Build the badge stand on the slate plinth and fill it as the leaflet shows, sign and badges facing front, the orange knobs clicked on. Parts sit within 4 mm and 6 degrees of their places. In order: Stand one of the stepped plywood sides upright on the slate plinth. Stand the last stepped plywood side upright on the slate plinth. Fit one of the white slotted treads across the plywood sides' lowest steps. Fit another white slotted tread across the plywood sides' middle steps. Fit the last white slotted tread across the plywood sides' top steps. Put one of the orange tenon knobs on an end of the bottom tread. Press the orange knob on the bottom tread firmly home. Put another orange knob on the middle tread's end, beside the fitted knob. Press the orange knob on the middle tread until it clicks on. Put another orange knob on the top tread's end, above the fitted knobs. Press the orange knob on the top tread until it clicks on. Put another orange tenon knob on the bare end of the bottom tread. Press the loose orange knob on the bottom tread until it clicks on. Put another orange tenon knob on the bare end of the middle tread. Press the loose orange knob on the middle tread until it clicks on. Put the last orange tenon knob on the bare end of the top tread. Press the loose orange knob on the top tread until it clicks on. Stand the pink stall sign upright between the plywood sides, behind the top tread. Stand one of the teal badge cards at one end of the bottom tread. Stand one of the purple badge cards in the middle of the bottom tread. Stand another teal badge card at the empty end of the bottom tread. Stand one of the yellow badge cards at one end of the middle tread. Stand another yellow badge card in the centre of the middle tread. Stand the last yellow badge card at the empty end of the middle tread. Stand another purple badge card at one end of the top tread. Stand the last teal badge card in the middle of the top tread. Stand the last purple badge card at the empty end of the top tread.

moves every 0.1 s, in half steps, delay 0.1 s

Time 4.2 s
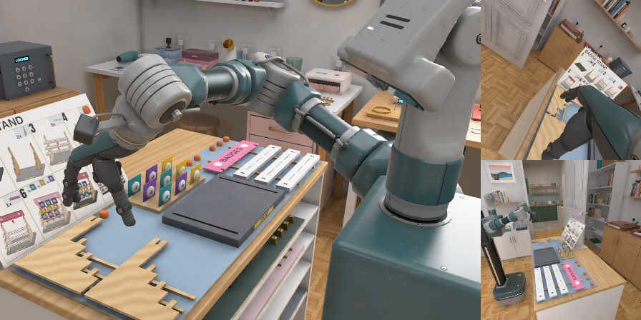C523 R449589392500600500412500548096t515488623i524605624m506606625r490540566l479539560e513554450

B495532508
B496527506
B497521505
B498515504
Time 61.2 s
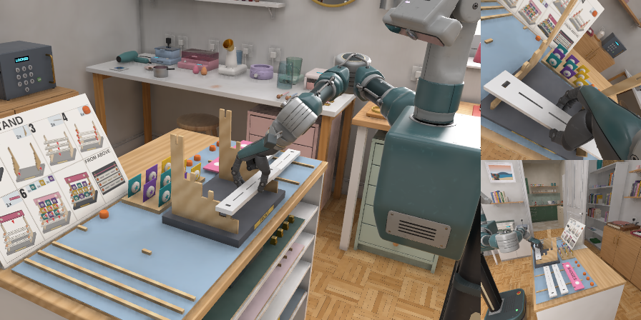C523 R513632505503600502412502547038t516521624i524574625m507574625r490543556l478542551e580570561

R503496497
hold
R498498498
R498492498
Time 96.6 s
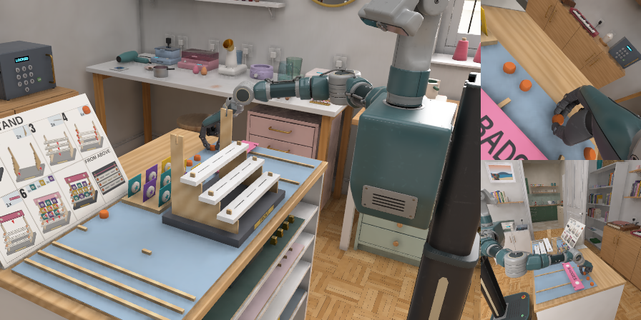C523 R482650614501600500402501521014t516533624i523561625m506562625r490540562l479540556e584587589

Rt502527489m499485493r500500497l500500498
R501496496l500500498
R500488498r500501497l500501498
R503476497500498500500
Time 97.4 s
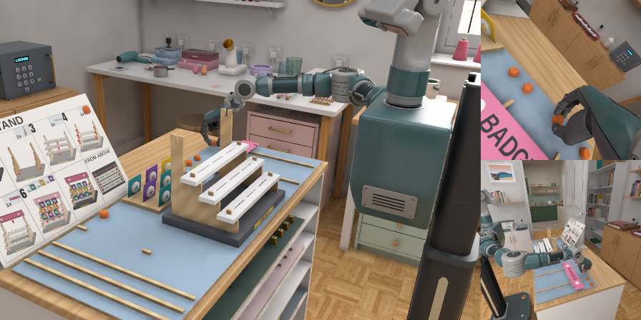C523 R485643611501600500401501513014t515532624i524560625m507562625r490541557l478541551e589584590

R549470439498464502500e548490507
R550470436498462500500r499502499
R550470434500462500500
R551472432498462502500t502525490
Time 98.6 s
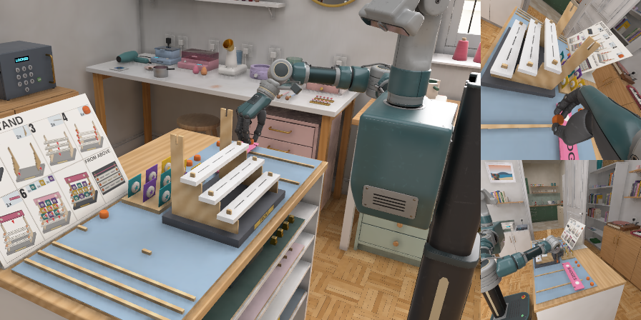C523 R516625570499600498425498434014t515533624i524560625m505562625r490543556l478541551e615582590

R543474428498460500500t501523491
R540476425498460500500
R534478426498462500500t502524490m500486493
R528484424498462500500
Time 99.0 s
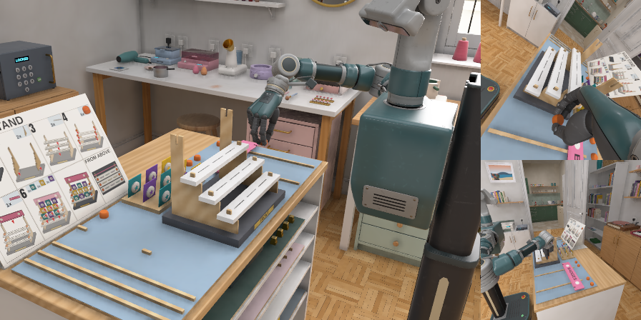C523 R525620555499600498447497415014t515533624i524560625m505562625r490543556l478541551e615581590

R519492426500462500500t502525490i498489496
R510500428500462500500m500485493
R501510434500464500500t502526489
R495520443500470500500
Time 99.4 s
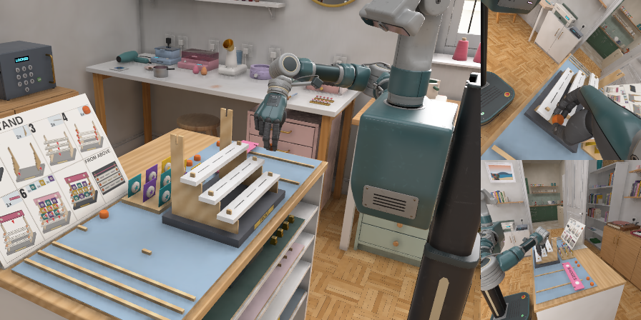C523 R529619540499600497473497404013t515533624i524560625m505562625r490543556l478541551e606582591

R495532460500478500500e465494502
R496540472498486500500e479492501
R499536485500494500500
R501528496500498500500
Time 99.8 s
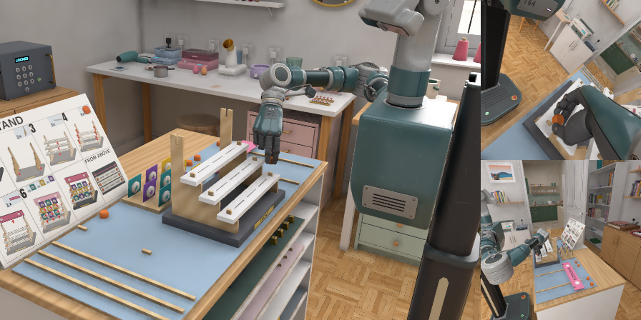C523 R527626532500600497488497401013t515533624i524560625m506562625r490543556l478541551e601582591

R502514498t502525490
hold
hold
hold
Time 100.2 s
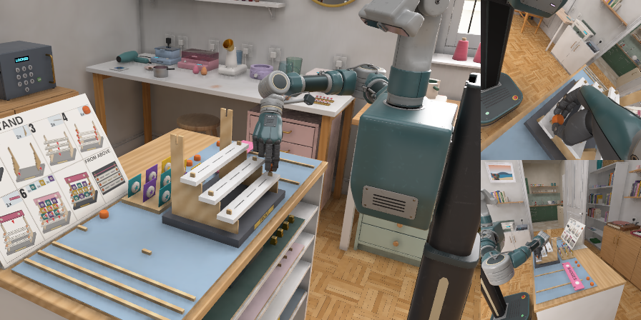C523 R528629532500600497488497401013t515533624i524560625m506562625r490543556l478541551e601583591

R500502498t501524490i498490496
R500504498
R500506498
R500508498502500500500
R500510498t502525490
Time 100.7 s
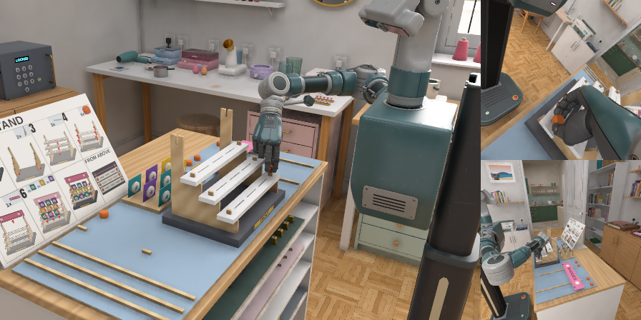C523 R527630532500600497488497401013t515532624i524560625m506562625r490543556l478541551e601583591

R500510498
R500510498
R501508496
R501506496
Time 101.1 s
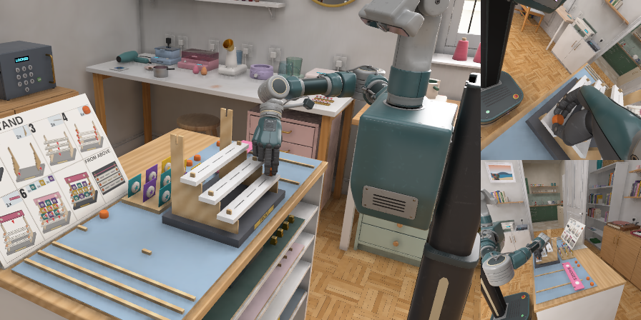C523 R527632532500600497488497401013t515533624i524560625m506562625r490543556l478541551e601584591

hold
hold
Rt501520493i498492498m500488495
Rt500507498i499497499m500496498
Rt500499500i500501500m500501500
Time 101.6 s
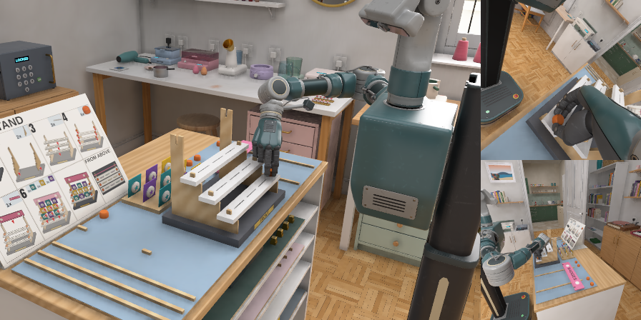C523 R527633532500600498488498401014t515532624i524560625m506562625r490543556l478541551e601584591

Rt500499500m500501500
Rt500498500i500502500m500502500
Rt500498500i500502500m500502500
Rt500494500i500506500m500505500r500499501l500499501
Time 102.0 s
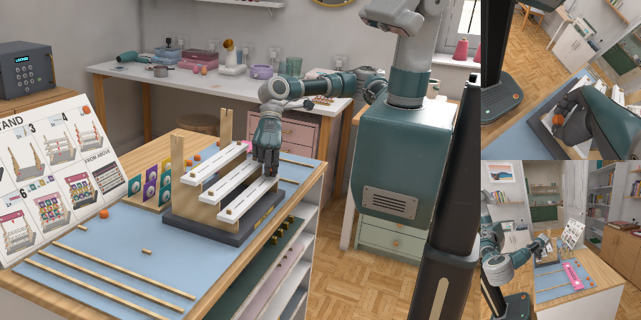C523 R527633532500600498488498401019t515529624i524563625m506565625r490543556l478541551e601584591

Rt500494500i500507500m500505500r500499502
Ri500505500r500498506l500499504
Rr500499504l501499504
R502496498r501497504l501499506
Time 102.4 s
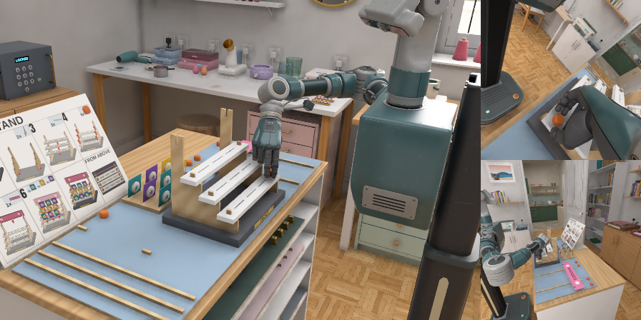C523 R527633532500600498488498401031t515524624i524569625m506570625r490541560l478540554e601584591

R502488498r500499505
R501478496l500499504
R498474489i500501501l500500502
R496476481
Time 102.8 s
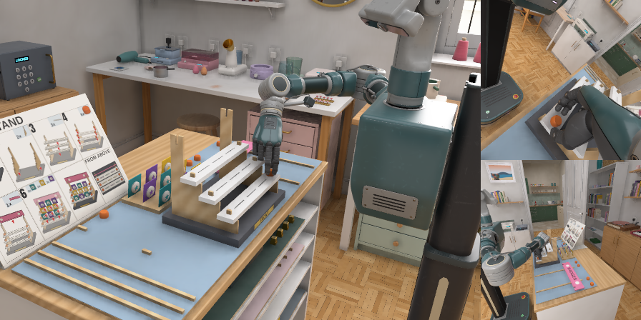C523 R527629532500600498488498401031t514524624i524569625m506570625r490540565l478539559e600583591

R494484472r500500501
R495494468
R497504477
R500510490
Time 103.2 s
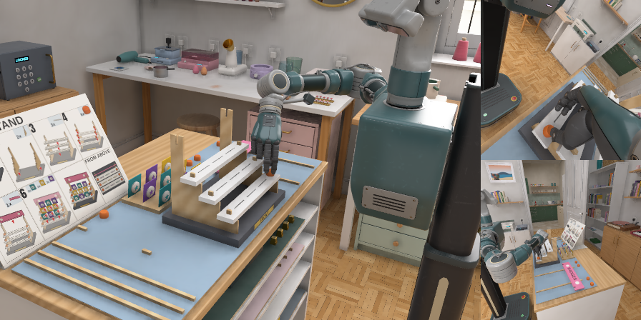C523 R526627527500600498488498401031t514524624i524570626m506570625r490540566l478539559e597583591

R501512496
R500514498
R500512498
R502516498t500500501
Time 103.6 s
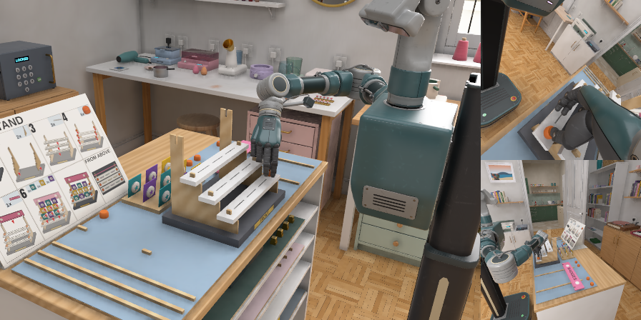C523 R526629527500600498488498401031t515524623i524570626m506570625r490540566l478539559e597583591

hold
R503516497498500500500t501499502
R501516496
Rt501498501
R502514498
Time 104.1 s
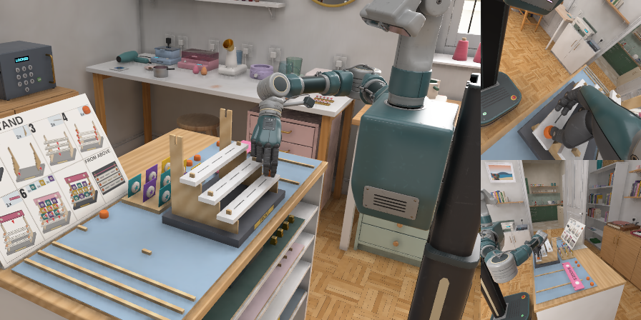C523 R526629527499600499488499401030t515525624i524570626m506570625r490540566l478539559e597583591

R502506498t501497501
R503496497
R501486496
R502476498
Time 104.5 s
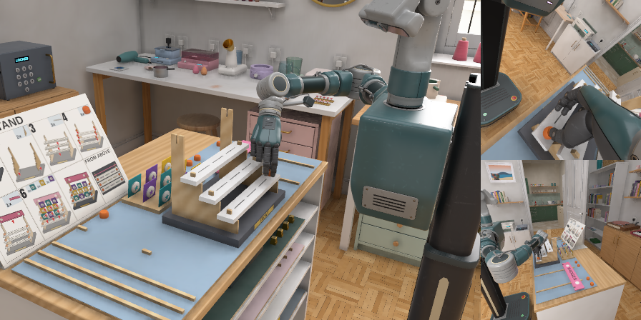C523 R526628527500600498488498401033t516522625i524570626m506570625r490540566l478539559e597583591

R504468509500506500500t500501499e518484502
R507464524500514500500t499502499
R508466545498522502500
R510472564498530502500i500499500
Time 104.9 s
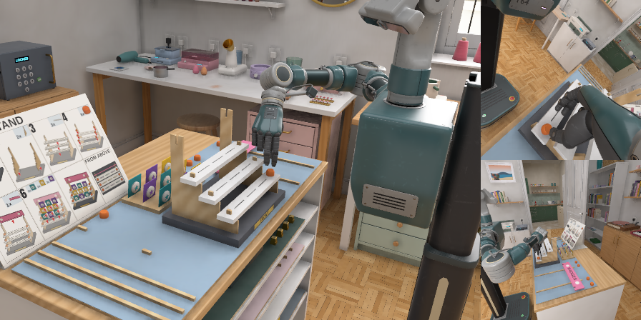C523 R527621532499600497479497402031t515524624i524570626m506570625r490540566l478539559e603580591

R505480577500536500500
R498486582500538498500
R489496582500538498500
R483504582500538500500
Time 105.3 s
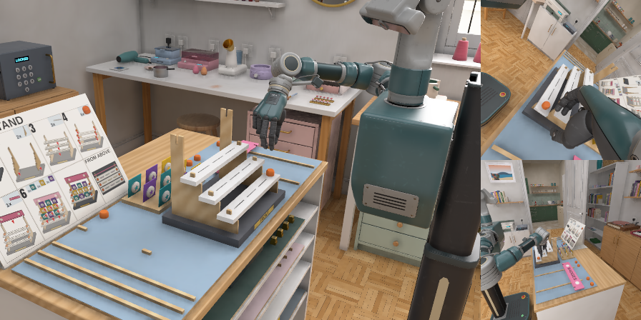C523 R527618550499600497452496412031t515524624i524569626m506570625r490540566l478539559e615580590

R477510581502538500500
R471512580502538498500
R468516579502538498500
R464518578502538500500
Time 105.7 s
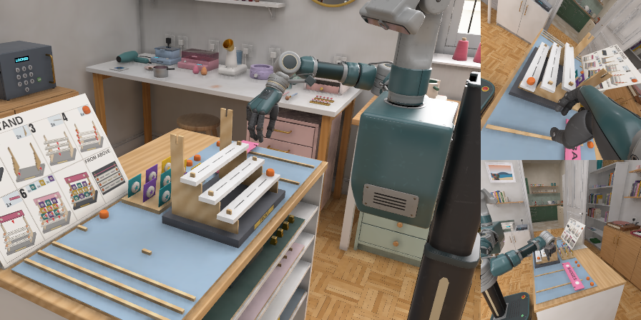C523 R520620568499600497429497429030t515524624i524569626m506570625r490540566l478539559e617581590

R462520575502538500500
R461520573502538498500
R459520573500538498500
R457520572502538498500
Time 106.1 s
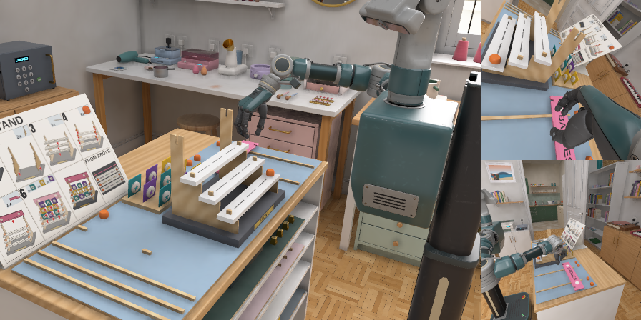C523 R512625586499600498412498453030t515524624i524569626m506570625r490540566l478539559e613582590

R457520572502538500500e470494505
R457520572502538500500e466492505
R457520572502538498500e460498503
R455524572502538498500e452502501
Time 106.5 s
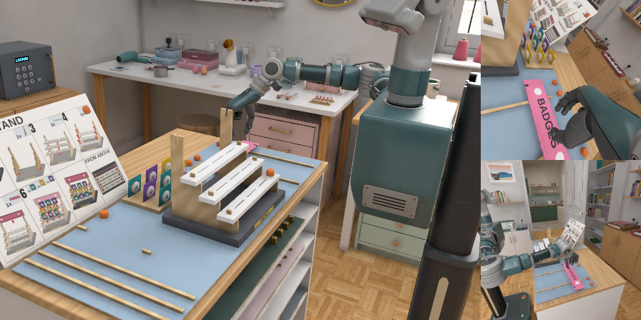C523 R502630602500600498402500480030t515524624i524569626m506570625r490540566l478539559e605581591

R455524572502538498500
R455526570502538498500
R459526564502536500500
R462528557504532501500
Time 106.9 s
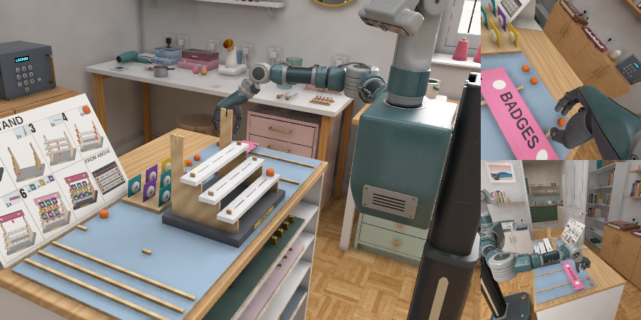C523 R492636618501600498400501508030t515524624i524569626m506570625r490540566l478539559e593583590

R472530541504524499500
R482530525502516498500
R491528510
R498524500
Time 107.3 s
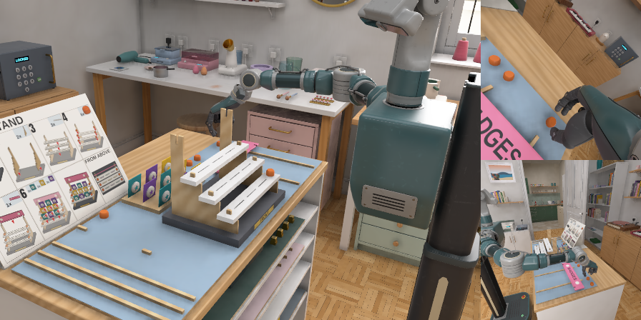C523 R488643625502600499402502521030t515524624i524569626m506570625r490540566l478539559e586585589

R501512496
hold
R501498496
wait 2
R501502496
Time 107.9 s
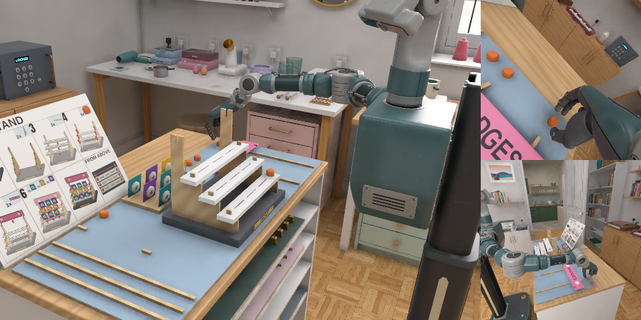C523 R487645625502600500402502521030t515524624i524569626m506570625r490540566l478539559e586586589

R501508496
R501516496
R501520496
R501518496
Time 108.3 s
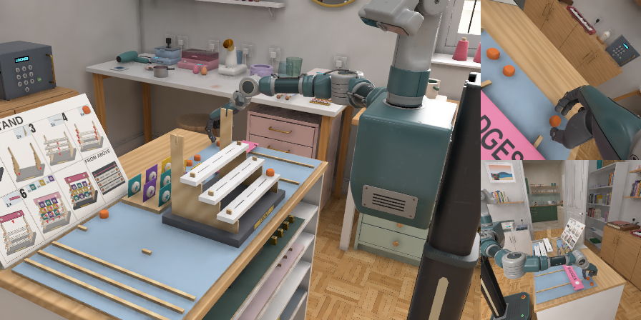C523 R487648625502600500402502520030t515524624i524569626m506570625r490540566l478539559e586587589

R500510498
R501504496
R501500496
hold
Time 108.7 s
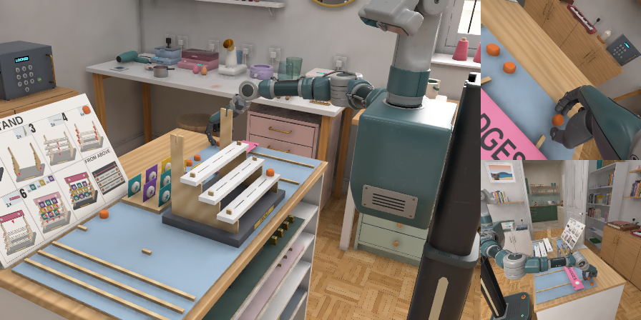C523 R487650625502600500402502521030t515524624i524569626m506570625r490540566l478539559e585588589

Rt500503500i500495500m501497500
Rt500508500i500493500m501492500
Rt500510500i500493499m500490500
Rt500504500i500494499m500495500
Rt500500499i500498500m500499500
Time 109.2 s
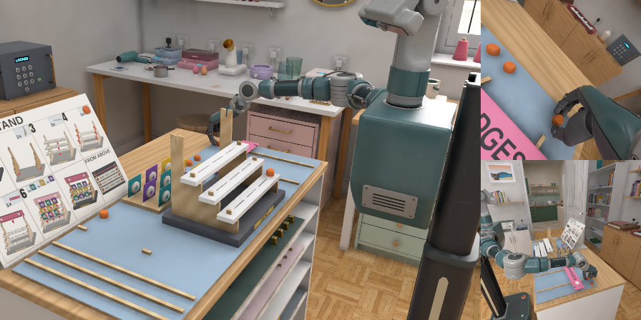C523 R487650625502600500402502520018t515530625i524562625m506563626r490540566l478539559e585588589

Rt501513495i498493498m500494496r500500499l501500499
Rt503527490i497488496m499488494r500500497l501500497
Rt503526490i498488495m499488494
Rt503524491r500500497
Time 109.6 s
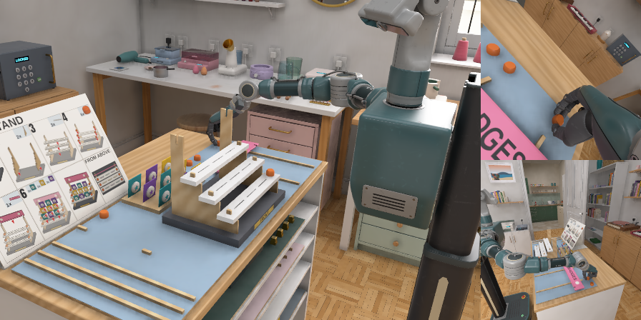C523 R487650625502600500402502520014t515532623i523561625m506562625r490540564l479539558e585588589

Ri498487495m500488495r500500497l501500498
Rt502523491l501500498
Ri498488496r500500497l500500498
Rr500500497l500500498
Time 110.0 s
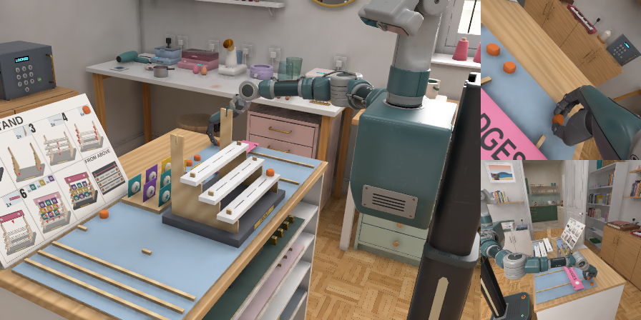C523 R487650625502600500402502520014t515532624i524560625m506563625r490540561l479539555e585588589

R501496496t502522492i498489496l500500498
R501488496
R503476495500502500500t502520492m499489495r500501498l500501498
R505466487500506500500t501520493e514480501
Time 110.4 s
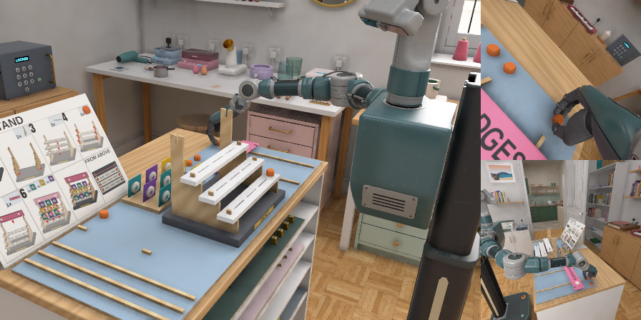C523 R487649625502600500402502521014t515532624i524560625m507563625r490539559l479540553e586587589

R510462474500512500500t501519493i498490496e526472504
R517462455500522500500m500489496r500501499l500501499
R522464439500530500500t502521492i498489496
R526464430500534500500t503525490i497487495m499487494r500502499l500501499
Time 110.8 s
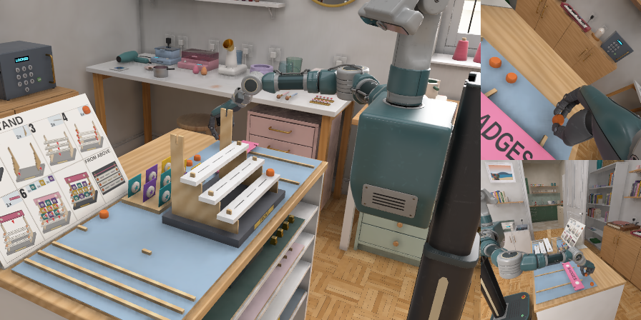C523 R490641618502600500406502533014t515532624i524560625m506563625r490541557l478541551e594581590

R527466426500536500500t503528488i497486495m499485493
R528468424500538500500t503529487i497485494m499484492
R528468424500538500500r499501500
R528466424500538500500t503529488
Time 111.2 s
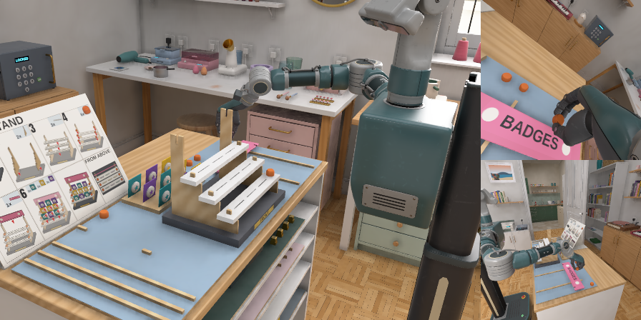C523 R496634603501600500418501557013t515533623i524560625m506563625r490542556l478542551e600578591

R528466424500538500500t503528488
R526466424500538500500e488482499
R526466424500538500500t503527489i497486495m499485494e478476497
R526468422500538500500t503526490m499486494
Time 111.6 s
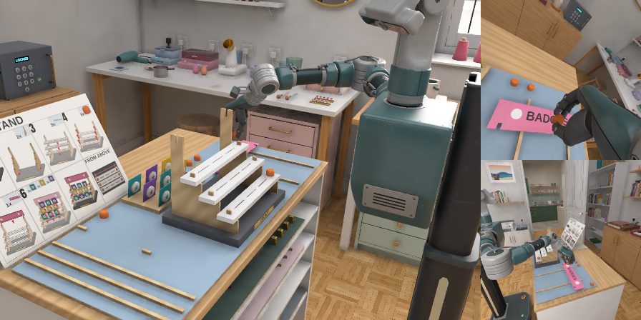C523 R502627587500600501437499578013t515533623i524560625m506562625r490543556l478542551e598574590

R528468422498538498500t503525490i498487495
R530464423498538498500
R531464421500538498500t502524491m500487494
R533464419500538498500t502523491i497489496e447470488
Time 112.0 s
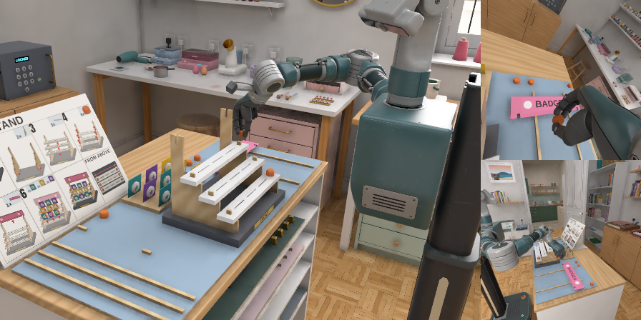C523 R509619571500600502462498592013t515533623i525559625m505562625r490543556l478542551e589570589

R533464417498538498500e447450482
R531468419498538498500e443436472
R526472422498538498500e442430466
R517482426498538498500i498488496e438432457
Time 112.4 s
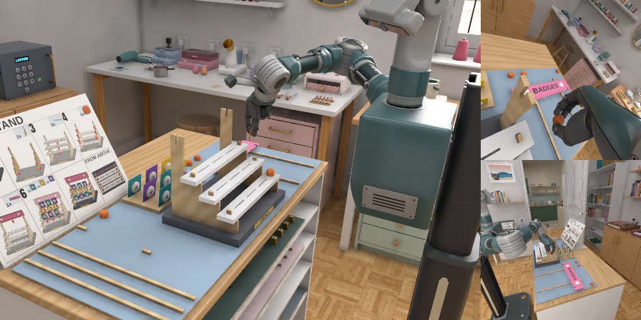C523 R516612555499600503489497599013t515533623i524560625m505562625r490543556l478542551e577557583

R508492430500538498500e436436450
R498504438500536498500e437448451
R492516447498532498500e443462454
R490528463498522500500e456476461
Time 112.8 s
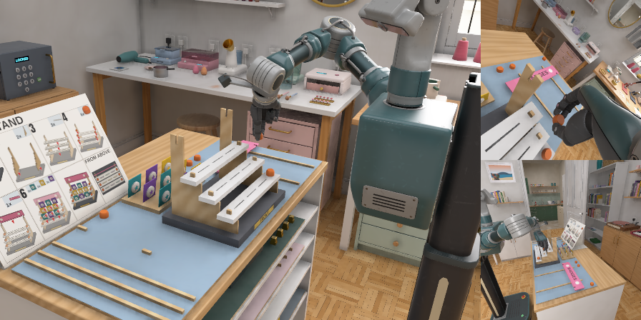C523 R517612541500600504517496599013t515533623i524559625m505562625r490543556l478542551e564545573

R493536476500514500500t502522492i498489496e468484470
R499532487500508500500t501518493i498491496m500489495e480490481
R501524494t501514496i498493497m501491496e490494490
R500514498
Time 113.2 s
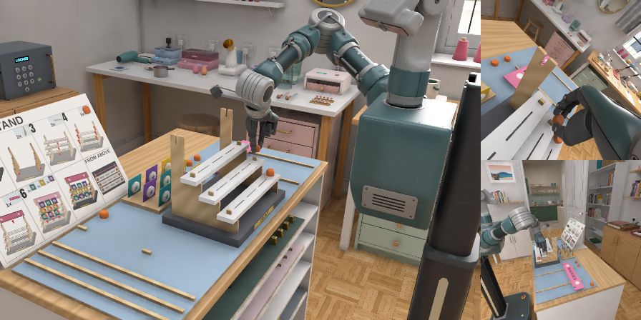C523 R516619537501600503526496596013t514532623i524559625m505562625r490543556l478542551e559543568

R500504498t501516495i498492498
Rt501519494
Rm499491496
Rt502519494i498492497m499490496
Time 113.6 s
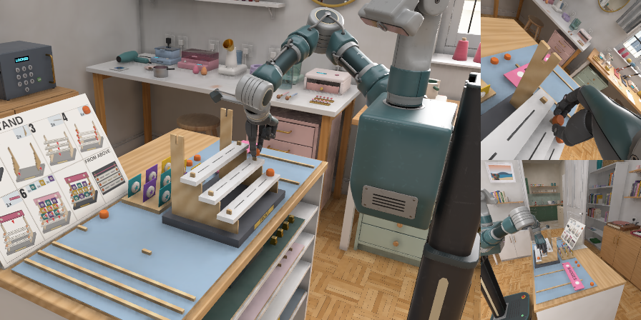C523 R516620538501600503526497596014t514532624i524559625m507563625r490543556l478542551e559543568

R500502498t502517494e501494496
R498504500e499490494
R498506500e498488491
R500508500e498490491
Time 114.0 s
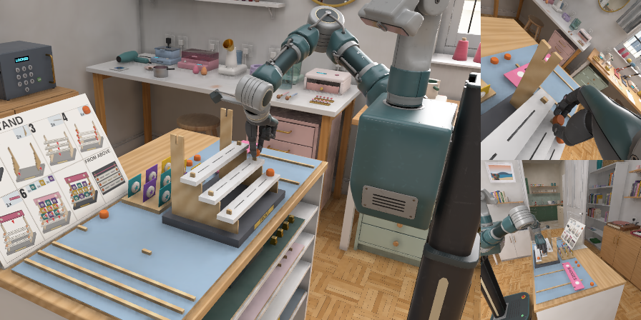C523 R515621538501600503526497596014t513532624i524559625m506563625r490543556l478542551e558541567

R500510498t503518494
R500510498
R500510498
R500508498
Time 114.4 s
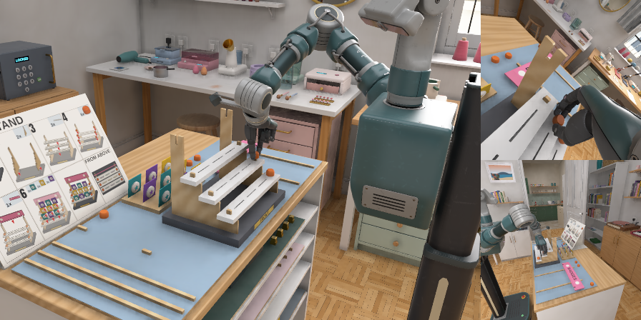C523 R515623538501600503526497597014t514532624i524559625m506563625r490543556l478542551e558541566

hold
hold
hold
Rt501510497i499496498m500495498
Rt500501500i500499500m500499500
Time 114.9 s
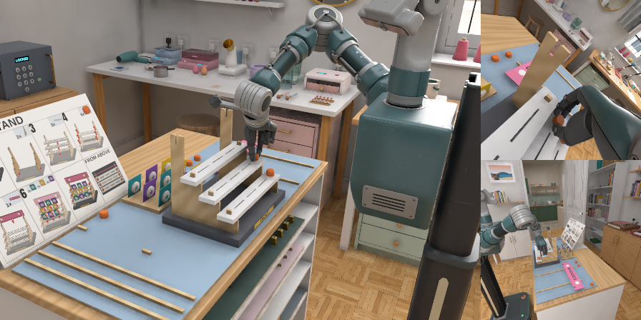C523 R515624538501600503526497597014t514532624i524559625m506563625r490543556l478542551e557541566

Rt500499500i500501500m500501500
Rt500498500i500502500m500502500
Rt500498500i500502500m500502500
Rt500498500i500503500m500503500
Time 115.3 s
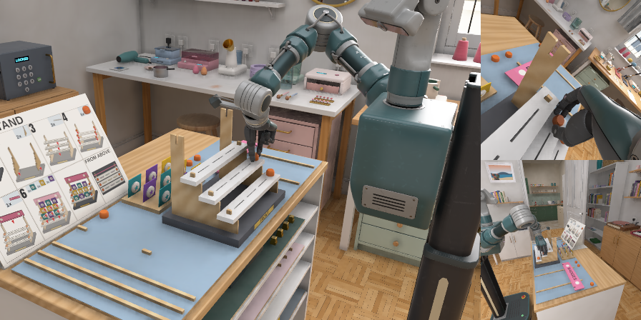C523 R515624538501600503526497597019t514529624i524562625m506565625r490543556l478542551e557541566

Rt501495500i500508500m500505500r500499502l500499503
Rr500498506
Rr500499505l501498506
Rl501499503
